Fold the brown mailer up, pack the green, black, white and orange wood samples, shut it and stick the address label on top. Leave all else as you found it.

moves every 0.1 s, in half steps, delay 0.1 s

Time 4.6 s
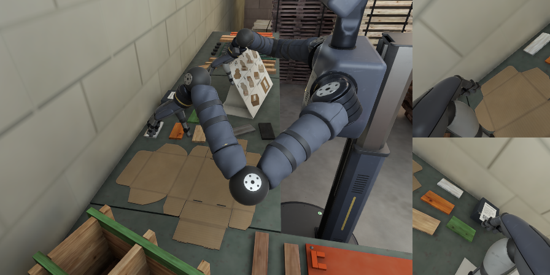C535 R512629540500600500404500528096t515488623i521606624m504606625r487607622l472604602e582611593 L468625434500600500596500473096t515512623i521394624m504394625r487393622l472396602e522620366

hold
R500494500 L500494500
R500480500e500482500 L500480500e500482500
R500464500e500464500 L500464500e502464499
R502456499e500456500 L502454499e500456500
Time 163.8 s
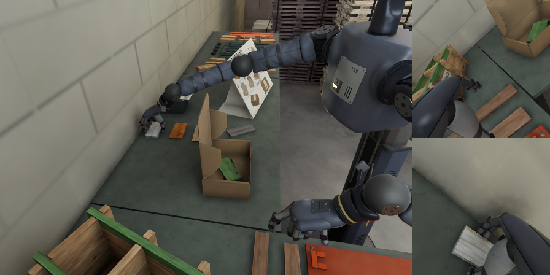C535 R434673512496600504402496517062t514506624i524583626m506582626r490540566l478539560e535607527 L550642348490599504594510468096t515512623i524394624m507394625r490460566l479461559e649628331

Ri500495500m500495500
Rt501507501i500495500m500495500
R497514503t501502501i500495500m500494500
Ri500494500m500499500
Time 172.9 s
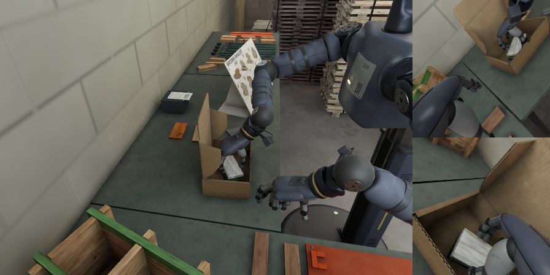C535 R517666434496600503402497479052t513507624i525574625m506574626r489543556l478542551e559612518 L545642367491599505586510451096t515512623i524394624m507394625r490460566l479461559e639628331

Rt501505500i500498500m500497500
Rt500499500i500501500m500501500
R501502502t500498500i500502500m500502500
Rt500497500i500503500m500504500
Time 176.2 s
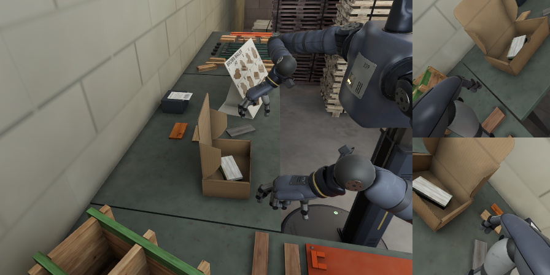C535 R542643489497600502400497491082t515498625i524595626m506595626r490540566l479539559e581599570 L545642368491599505586510451096t515512623i524394624m507394625r490460566l479461559e639628331

R400510528499510498500
R401510530498510501500
R401510530498510501500
R401512530500510500500e479494481
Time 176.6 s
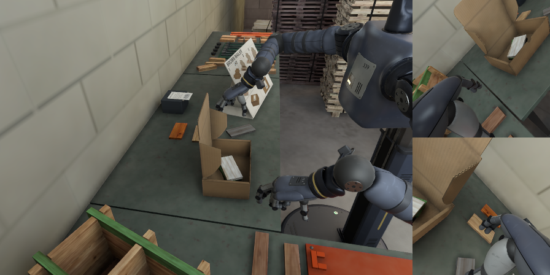C535 R523645494499600501400499498082t515498625i524595626m506595626r490540566l479539559e579598569 L545642367491599505586510451096t515512623i524394624m507394625r490460566l479461559e639628331

R400510528500510500500
R400510528498510501500
R402510527498510501500
R402512527500508500500
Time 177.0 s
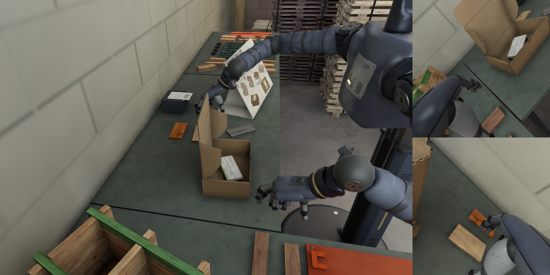C535 R498648502500600500400499507082t515498625i524595626m506595626r490540566l479539559e574598563 L545642367491599505586510451096t515512623i524394624m507394625r490460566l479461559e639628331

R402512527500508500500
R400510528500510503500e463498445
R402510527500510503500e457490434
R407510524500510500500e457492423
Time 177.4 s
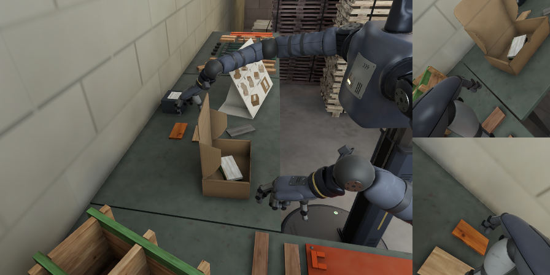C535 R476651508500600500401500514082t515498625i524595626m506595626r490540566l479539559e566598553 L545642367491599505586510451096t515512623i524394624m507394625r490460566l479461559e639627331

R444506514
R481502503
hold
hold
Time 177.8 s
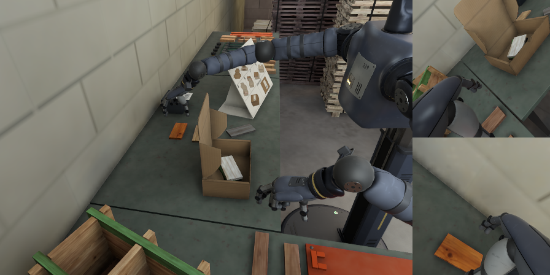C535 R463652512501600500402501518082t515498625i524595626m506595626r490540566l479539559e560597542 L545642367492599505586510451096t515512623i524394624m507394625r490460566l479461559e639628331

R502536499t500503500i500497500m500496500
R500570500t500504500i500496500
R500582500t500501500i500499500m500500499
R500574503t500504500i500498500m500498499
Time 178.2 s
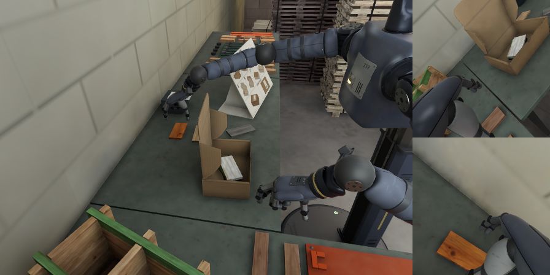C535 R463660511500600500402500518077t515501625i524593626m506593626r490540566l479539559e561601540 L545642367491599505586510451096t515512623i524394624m507394625r490460566l479461559e639628331

R501554502t500501500i500499500m500499500
R501534502t500505500i500497500m500496500r500500499
R502526499t500499500i500501500m500499501r500500501
R500524500i500501500
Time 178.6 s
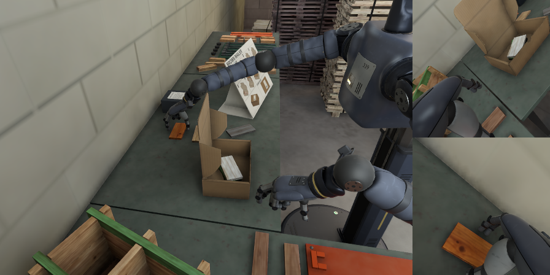C535 R463672512500600500402500518073t515503625i524591626m506591625r490540566l479539559e561607536 L545642367491599505586510451096t515512623i524394624m507394625r490460566l479461559e639628331

R498514501i500501500m500501500r500500501
hold
Rt500503500i500496500m500495500
hold
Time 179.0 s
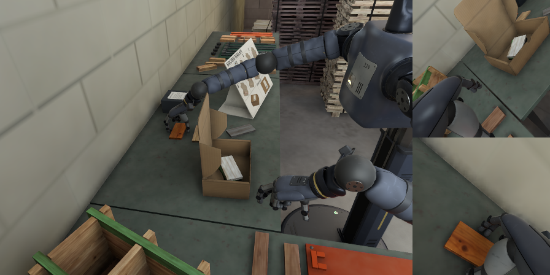C535 R463674512499600500402499518072t515503625i524592626m506589625r490540567l479539559e561608535 L545642367491599505586510451096t515512623i524394624m507394625r490460566l479461559e639628331

Ri500496500
Rt500504500i500496500
Ri500496500m500495501
Rt500504500i500496500
Rt500505500i500496500
Rt500505500i500495500m500495500
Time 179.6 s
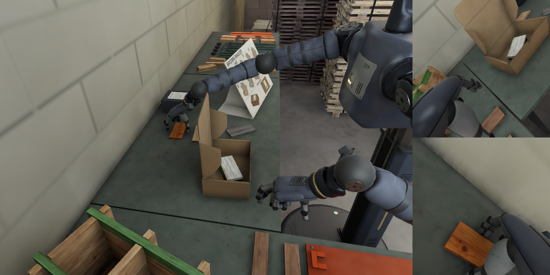C535 R463674512499600500402499518066t515504624i524585626m506586625r490540567l479539559e561608535 L545642367491599505586510451096t515512623i524394624m507394625r490460566l479461559e639628331

Ri500495500
Rt500505500i500495500
Ri500495500m500495500
Rt500505500i500495500m500495500
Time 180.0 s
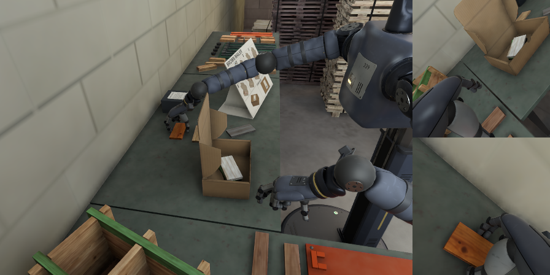C535 R463674512499600500402499518060t515506624i524580626m506583625r490540567l479539559e561608535 L545642367491599505586510451096t515512623i524394624m507394625r490460566l479461559e639628331

Rt501506500i500495500
Ri500495500m500495500
Rt501501500i500494500m500495500
Ri500498500m501500500
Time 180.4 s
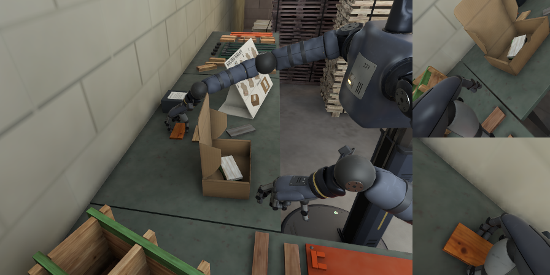C535 R463674512499600500402499518055t515508624i524578626m506578625r490540567l479539559e561608535 L545642367491599505586510451096t515512623i524394624m507394625r490460566l479461559e639628331

Rt501508500i499497499m500498499r500500499
R506512500t501516499i499494499m500495499r500500497l500500497
Rt501521498i499491498m500492498
Rt501519498r500500497
Rt501519498i499490499m500491498r500500497l501501498
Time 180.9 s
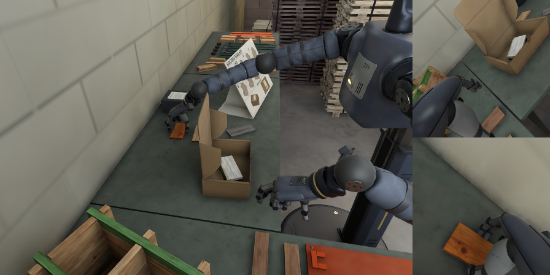C535 R463674512499600499402500518053t515510624i524577625m506578625r490540564l479540557e561608535 L545642367491599505586510451096t515512623i524394624m507394625r490460566l479461559e639628331

Rt501519498r500500497l501501498
Rr500500497l501501498
Rr500500497l500500498
hold
R501488502r500501497l500500498
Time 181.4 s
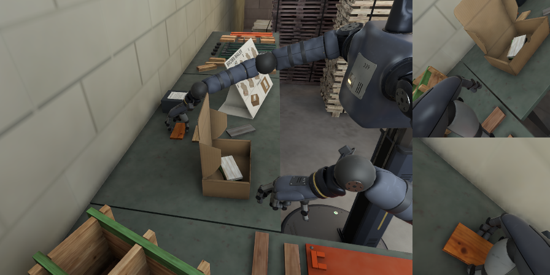C535 R463674512499600499402499518052t515510624i523577625m506577625r490540560l479541554e561608535 L545642367491599505586510451096t515512623i524394624m507394625r490460566l479461559e639628331

R501446502e497470524
R510412499
R532406494r500501499l500501499
R556424489500498500500
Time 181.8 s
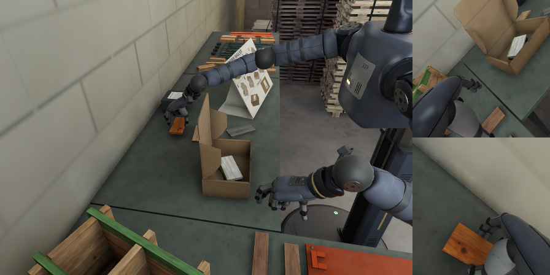C535 R464664512500600500402500518052t515510624i523577626m506577625r490541557l479541552e561603541 L545642367492599505586510451096t515512623i524394624m507394625r490460566l479461559e639628331

R578450483500496500500
R592472481499494498500r499501499l500501499e538488568
R596480480499492498500
R598482479500492497500
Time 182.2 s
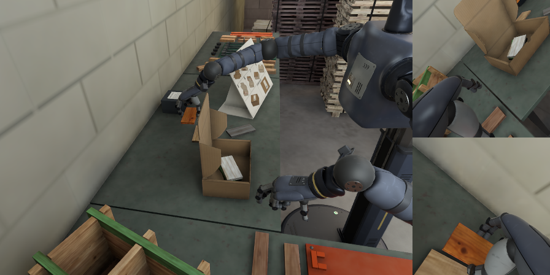C535 R480652508499600500401499515052t515510624i523577626m506577625r490542557l478542551e568599555 L545642367491599505586510451096t515512623i524394624m507394625r490460566l479461559e639628331

R600486478500490497500
R598486476499490498500
R598488476499490498500e533490538
R598490473500490497500
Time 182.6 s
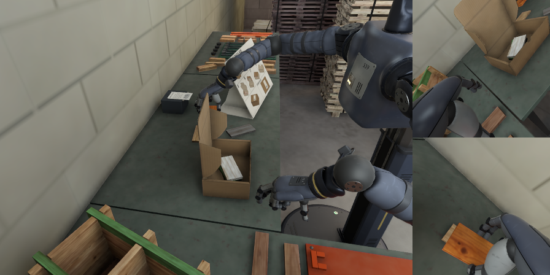C535 R501648504499600500400499509052t515510624i523577626m506577625r490542556l478542551e576598566 L545642367491599505586510451096t515512623i524394624m507394625r490460566l479461559e639628331

R598492473502490499500
R597494472500490500500
R597494472499490498500
R592494463500490497500
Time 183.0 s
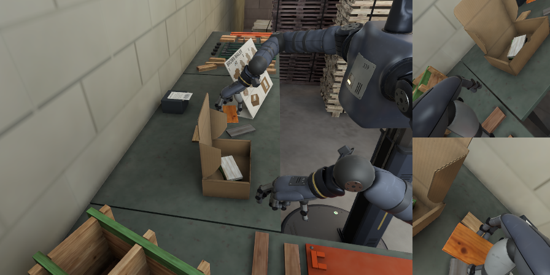C535 R523646498499600500400499501052t515510624i523577626m506577625r490542556l478542551e582598572 L545642367491599505586510451096t515512623i524394624m507394625r490460566l479461559e639628331

R583496449500490497500e485504486
R558496429500490497500
R524496411500490500500
R499498401500490500500
